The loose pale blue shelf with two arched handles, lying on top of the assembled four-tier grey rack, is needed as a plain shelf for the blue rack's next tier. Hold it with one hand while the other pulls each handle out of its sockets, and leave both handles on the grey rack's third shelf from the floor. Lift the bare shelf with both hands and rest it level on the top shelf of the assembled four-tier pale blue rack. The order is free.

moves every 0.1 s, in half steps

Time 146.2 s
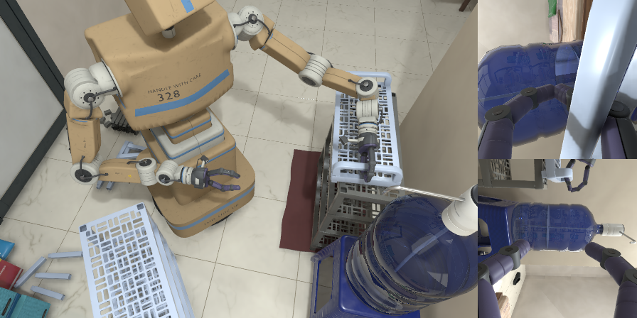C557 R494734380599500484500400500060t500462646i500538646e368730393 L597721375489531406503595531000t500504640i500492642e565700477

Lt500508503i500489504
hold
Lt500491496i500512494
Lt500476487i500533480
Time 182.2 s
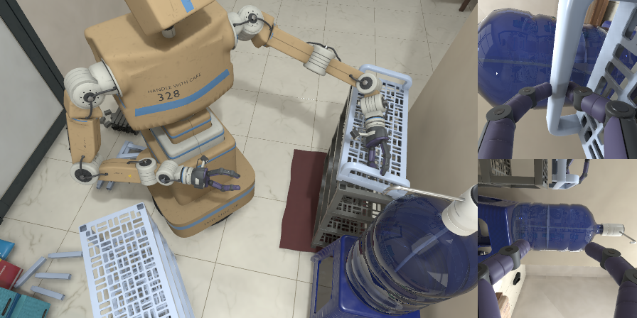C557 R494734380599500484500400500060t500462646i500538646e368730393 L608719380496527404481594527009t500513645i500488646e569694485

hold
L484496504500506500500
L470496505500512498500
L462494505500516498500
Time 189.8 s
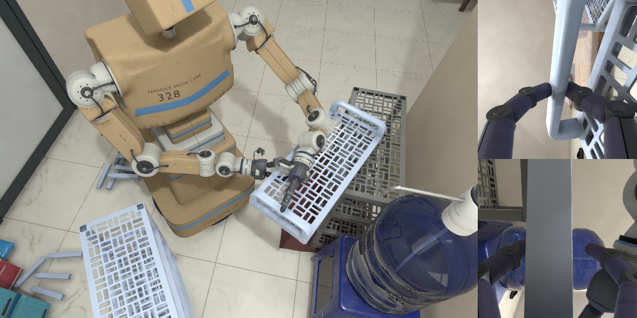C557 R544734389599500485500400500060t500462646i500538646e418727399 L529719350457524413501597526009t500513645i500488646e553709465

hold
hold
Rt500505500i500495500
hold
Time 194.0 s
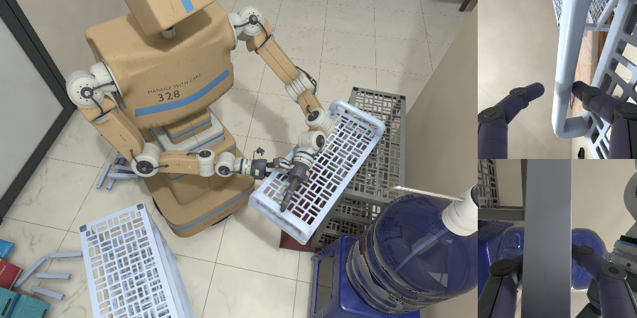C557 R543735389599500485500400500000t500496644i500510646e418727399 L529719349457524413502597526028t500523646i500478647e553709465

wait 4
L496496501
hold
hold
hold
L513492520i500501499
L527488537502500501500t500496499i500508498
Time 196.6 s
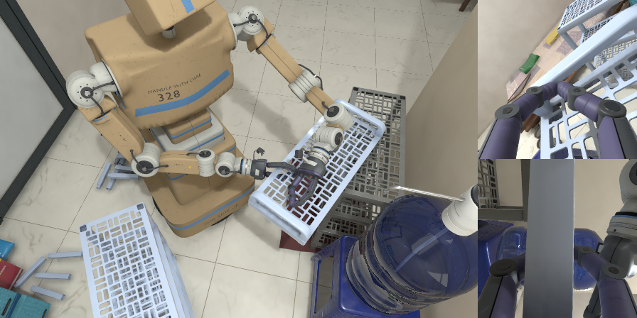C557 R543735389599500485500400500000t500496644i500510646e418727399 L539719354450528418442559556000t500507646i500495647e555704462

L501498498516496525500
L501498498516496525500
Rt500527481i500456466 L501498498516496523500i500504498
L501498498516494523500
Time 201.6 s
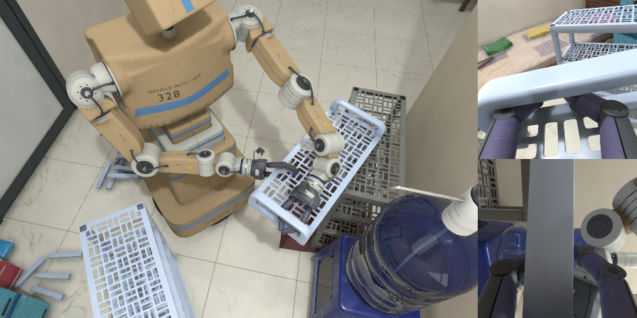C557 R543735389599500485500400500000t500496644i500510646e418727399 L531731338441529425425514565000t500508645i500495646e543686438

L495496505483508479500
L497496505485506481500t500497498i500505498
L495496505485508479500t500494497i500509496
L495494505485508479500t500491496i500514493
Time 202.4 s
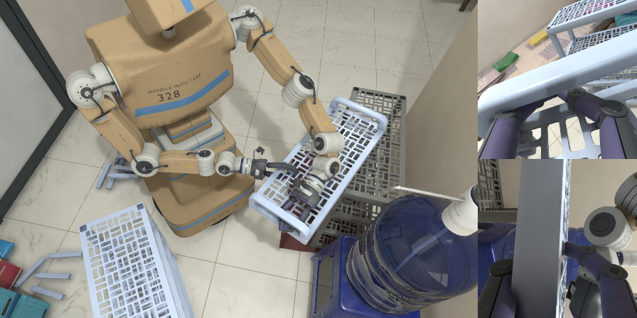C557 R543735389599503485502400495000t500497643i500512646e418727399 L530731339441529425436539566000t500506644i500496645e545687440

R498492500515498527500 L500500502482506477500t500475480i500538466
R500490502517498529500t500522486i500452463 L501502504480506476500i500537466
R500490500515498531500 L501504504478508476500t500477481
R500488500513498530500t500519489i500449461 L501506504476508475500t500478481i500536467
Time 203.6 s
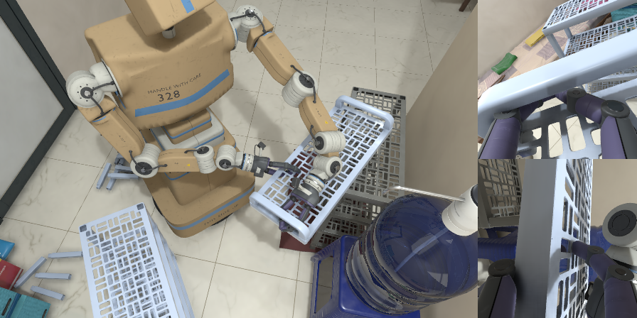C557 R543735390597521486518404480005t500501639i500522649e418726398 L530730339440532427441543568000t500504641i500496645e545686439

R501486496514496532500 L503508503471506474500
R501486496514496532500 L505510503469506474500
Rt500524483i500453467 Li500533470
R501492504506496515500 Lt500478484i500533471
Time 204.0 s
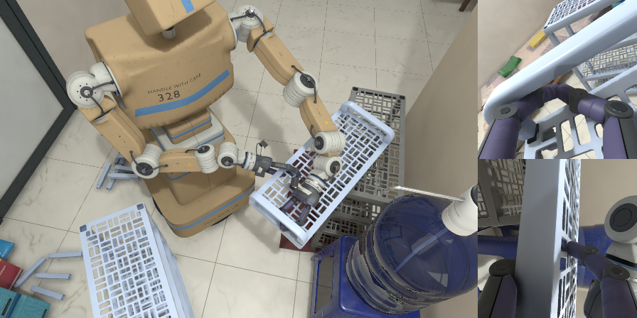C557 R543735388594531487527407475000t500499641i500516648e420725397 L531731339441531426444550566000t500506640i500497643e546687441

L496502501482504486500
hold
hold
L495500503
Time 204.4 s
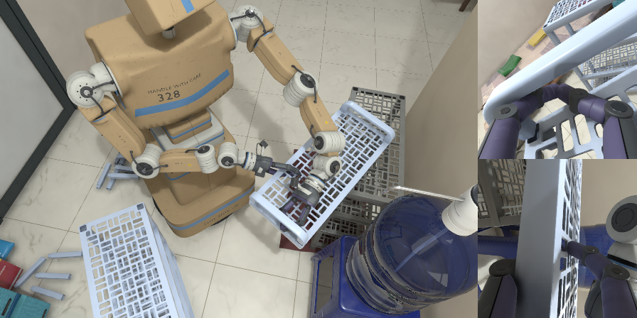C557 R543735388594531487527407474000t500499641i500516648e420725397 L531731339441532426445551566000t500506640i500497643e547687441

hold
hold
hold
Rt500525483
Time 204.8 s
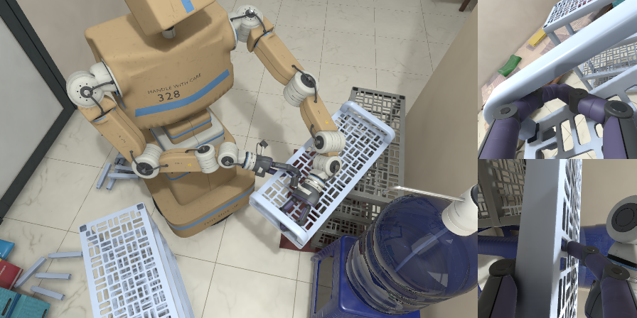C557 R543735388594531487527407474000t500499641i500516648e420725397 L531731339441532426445551566000t500506640i500497643e547687441

hold
hold
hold
hold
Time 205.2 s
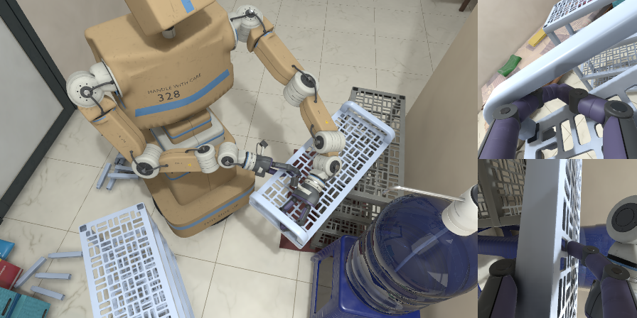C557 R543735388594531487527407474000t500499641i500516648e420725397 L531731339441532426445551566000t500506640i500497643e547687441

hold
R499494506495494503500 L497502503486504493500
R499494506488494493500 L497502503489502496500
R499496506485496489500t500526481i500453468e496500491 L492500502490500500500
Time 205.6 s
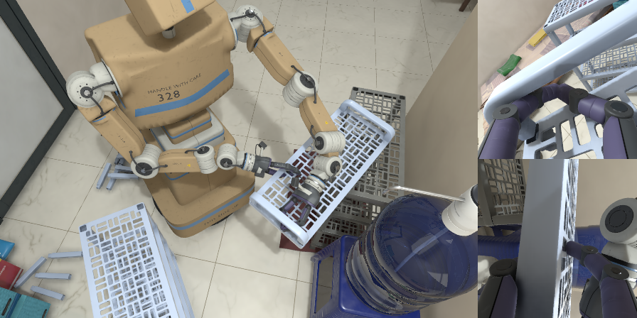C557 R543735388596524486521404480000t500499642i500515648e419725397 L531731339441531425443550566000t500506640i500497643e546687441

R499496506483496488500 L492498502495500503500
R499498506482496484500 L494496501499498506500t500482488i500528478
R497500505481498482500t500528479i500455470 L494494501501496506500t500487492i500521485
R497500505481498480500 L492494502502496508500t500493496i500514492
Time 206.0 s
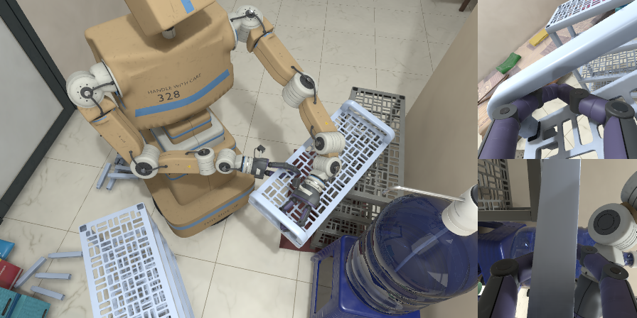C557 R544735389598509484508401493000t500501641i500515648e418726397 L531731339441530425439544565000t500507640i500497643e546688441

R497498505481498482500 L492496502504498509500t500492496
R497500505489498488500t500524481i500453468 L492496502509496514500t500495498i500509496
L492494502512492518500t500497499i500505498
R496500501498500500500 L495494503515492519500t500502501i500499501
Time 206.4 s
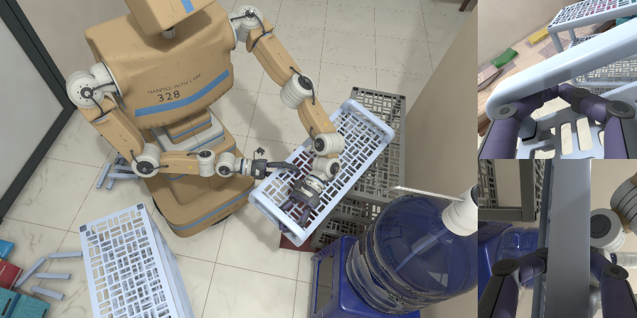C557 R544734389599500485500400499000t500502640i500516648e418727399 L531731339441529425432532566000t500508641i500496644e544687439

L495494505515492519500t500503502i500496503
R498498500 L497494503515492519500
L497496505515492519500t500495499i500507497
L495494505517492519500t500481491i500526483
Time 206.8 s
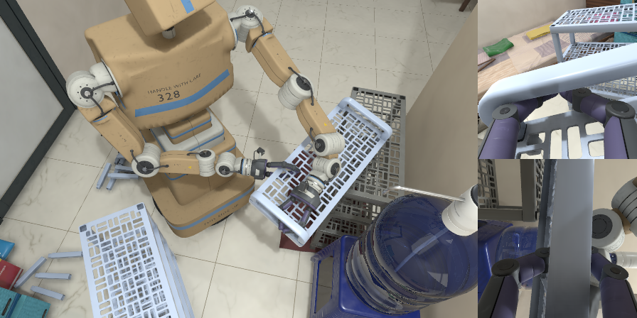C557 R544735389599500485500400500000t500502640i500516648e418727399 L531731338441529425424514564000t500509642i500496644e542686437

L495496505517492521500t500471482i500539468
L495494505515492519500t500477487i500532476
L497494507514494517500t500485491i500525484
L504492516509496512500t500492495i500516491e515504511
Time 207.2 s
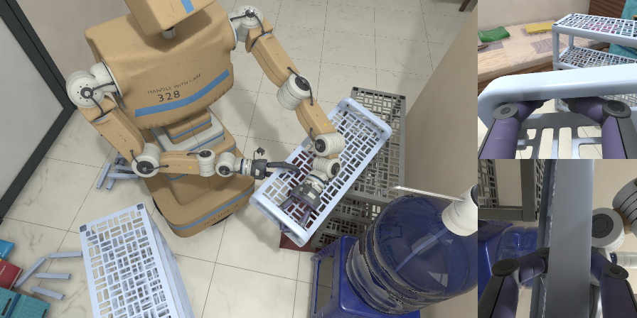C557 R544735389599500485500400500000t500502640i500516648e418727399 L531731339441529425421497561000t500506642i500496644e541686436

L512486526t500498499i500507497e538510530
L523482538t500504501i500497501e549516544
Rt500524481i500453468 L527478545t500504501i500497502
L530474549
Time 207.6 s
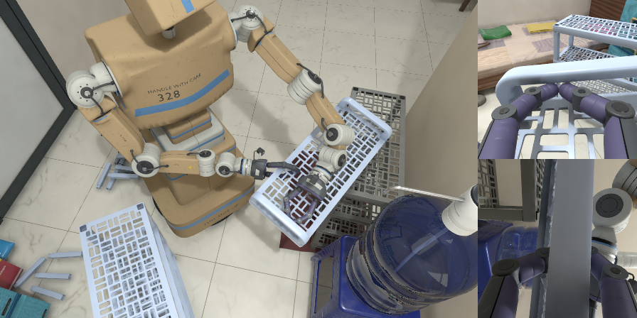C557 R544735389599500485500400500000t500502640i500516648e418727399 L536728345441529424420495560000t500510643i500494645e551689446

L525474546t500495498i500508496
L513482530t500506502i500498502
L501492512i500497502
Lt500506502
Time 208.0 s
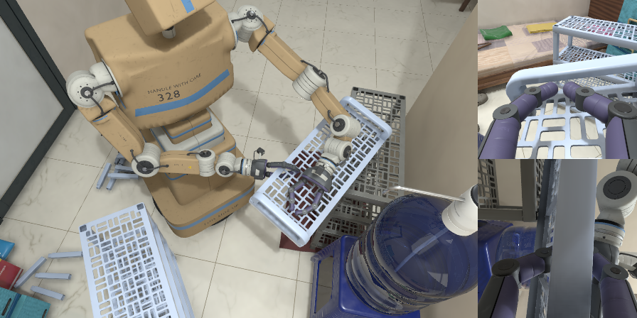C557 R544735389599500485500400500000t500502640i500516648e418727399 L540725351441529425420495560006t500515645i500493647e556691453

Lt500502501i500499501
Li500501500
hold
Lt500494497i500514493
L496496501t500481491i500531480
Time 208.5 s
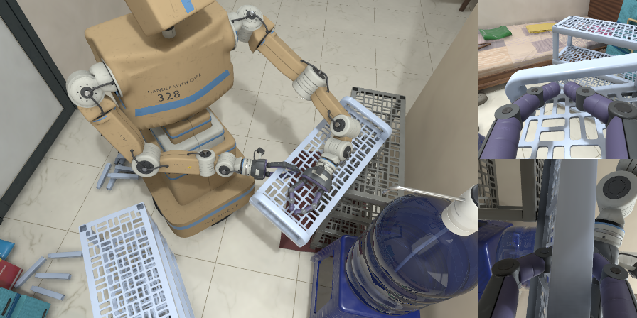C557 R544735389599500485500400500000t500502640i500516648e418727399 L540725351441529425420495560000t500513644i500499644e556691452

Lt500499501i500499501
L494496501t500503503
Lt500502502i500494503
Lt500498500
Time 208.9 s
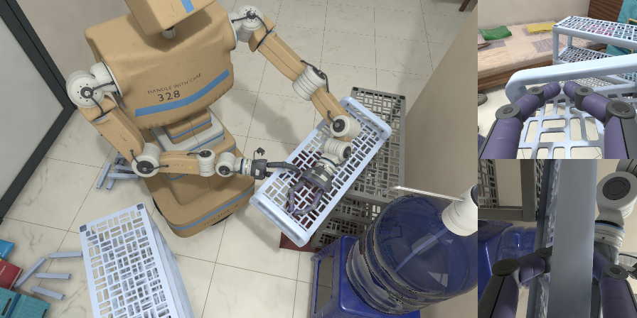C557 R544735389599500485500400500000t500502640i500516648e418727399 L540726351441529425420495560002t500515646i500496646e556691452

Rt500524480i500453469 L497494503496502493500t500508500i500482500
L495492505488506482500i500483500
L496490507482510477500
L496490509480510476500t500502500
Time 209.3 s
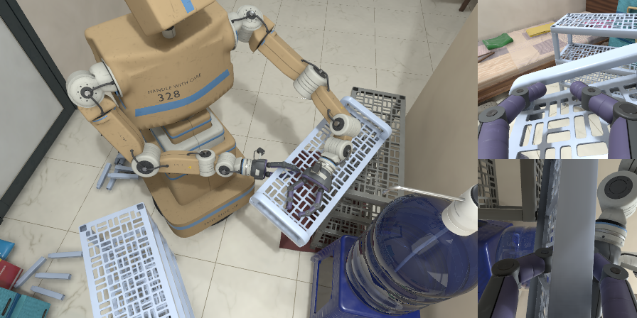C557 R544735389599500485500400500000t500503640i500516648e418727399 L540725351441529425424511564026t500522646i500479647e557691453

L494490508480510476500i500499500
L496490507480510476500t500499500
L496490509480510474500
L494490510480510474500
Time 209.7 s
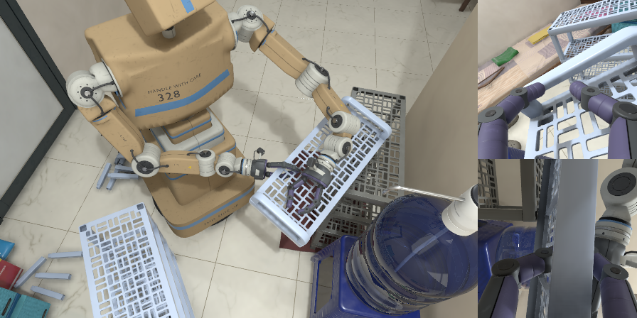C557 R544735389599500485500400500000t500503639i500516648e418727399 L540723352441529425432532566026t500522646i500479647e559692456

L496490507482510475500
L496490507480510476500
L496490507480510474500
L496492507480510476500
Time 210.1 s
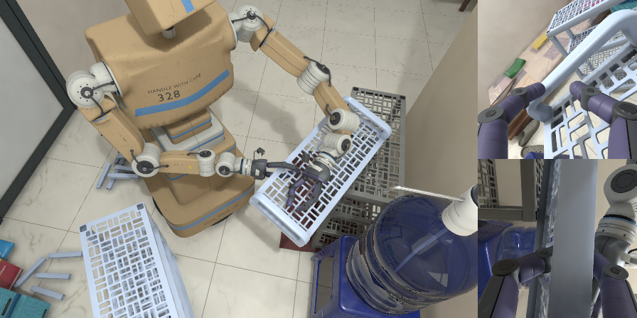C557 R544735389599500485500400500000t500503639i500516648e418727399 L539722354441530425447556564026t500521646i500479647e561691459

L495492505480510476500
L495494503480510474500
L494496501482510475500
Rt500525479i500453470 L492500500482510475500
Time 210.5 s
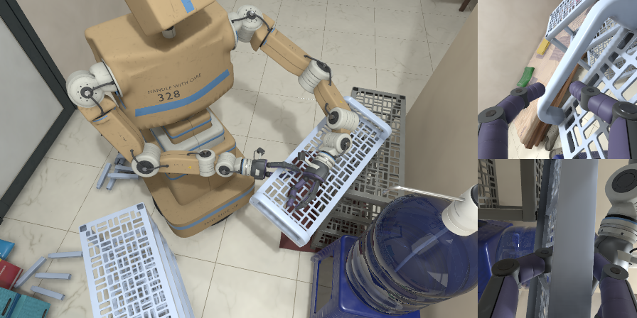C557 R544735389599500485500400500000t500503639i500516648e418727399 L539721354441530425462571559026t500521646i500479647e562691460

L491504498480510476500
L491502496480510474500
L491502496480510476500
L491504496480510476500
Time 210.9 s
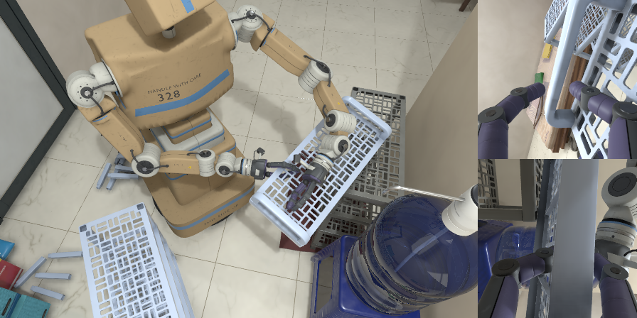C557 R544735389599500485500400500000t500503639i500516649e418727399 L537723353440530426481585549026t500521646i500479647e562690459

L493504496480508476500
L491504498482508475500
L494502499485508479500
L496498499
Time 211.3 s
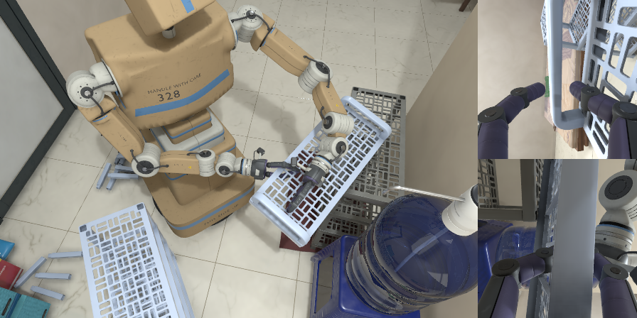C557 R544735389599500485500400500000t500503639i500516649e418727399 L536724352441530425500593538026t500521646i500479647e561690459

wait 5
L499498502
hold
hold
hold
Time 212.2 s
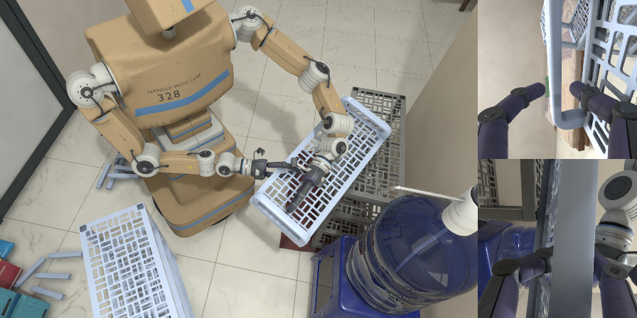C557 R544735389599500485500400500000t500503639i500516649e418727399 L537725352441530425500593537026t500521646i500479647e561690459

L492498492
L486500485
L483500481
Rt500525478 L483500481
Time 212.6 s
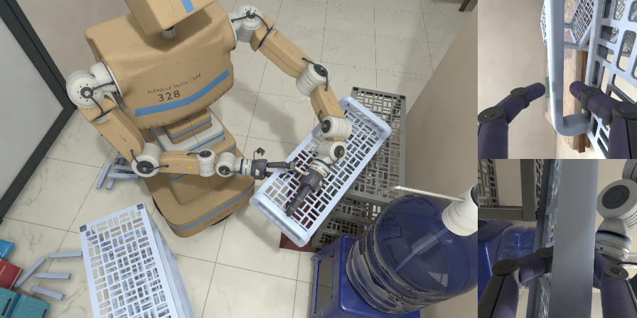C557 R544735389599500485500400500000t500503639i500516649e418727399 L534725348440530426500593537026t500521646i500479647e559690455

L481500480
L484500483502498500500
L489500490
hold
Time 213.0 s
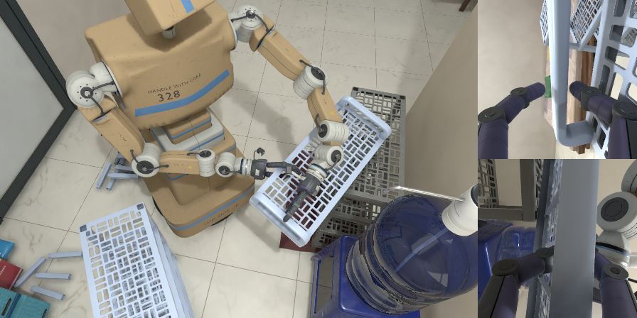C557 R544735389599500485500400500000t500503639i500516649e418727399 L532726345441531425500592538026t500521646i500479647e556689451

hold
hold
Lt500495500i500505500
hold
Lt500495500i500505500
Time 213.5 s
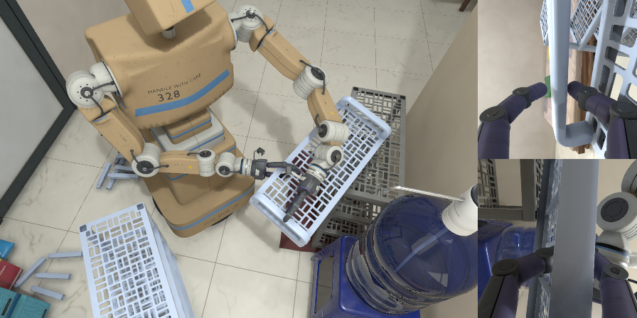C557 R544735389599500485500400500000t500503639i500516649e418727399 L532726345441531425500592538019t500518646i500482647e556689451

Lt500495500i500505500
Lt500495500i500505500
Lt500498500i500505500
Lt500498499i500504498
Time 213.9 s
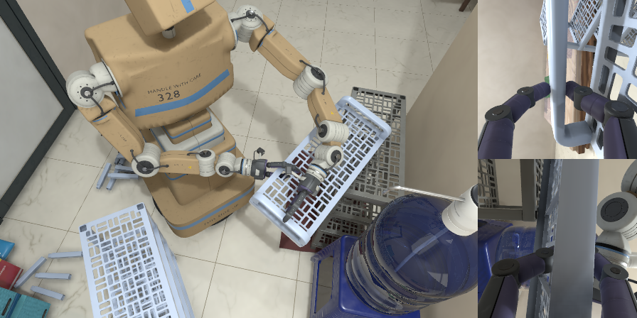C557 R544735389599500485500400500000t500503639i500516649e418727399 L532726345441531425500592538012t500514647i500486647e556689451

Lt500495497i500508496
Lt500491496i500511495
Lt500492497
hold
hold
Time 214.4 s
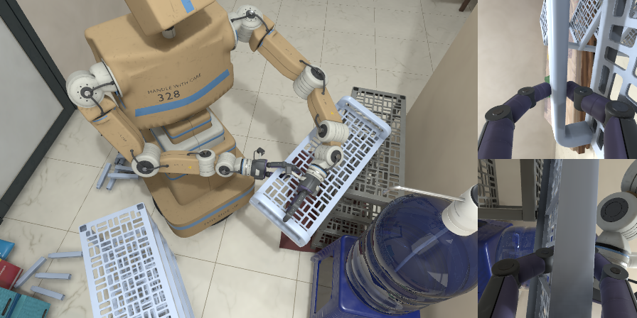C557 R544735389599500485500400500000t500503639i500516649e418727399 L532726345441531425500592538010t500514646i500487646e556689451

Rt500525478i500454471 L499494502494500501500
L499492502492498502500
L498490500492498500500
L498486500492500500500
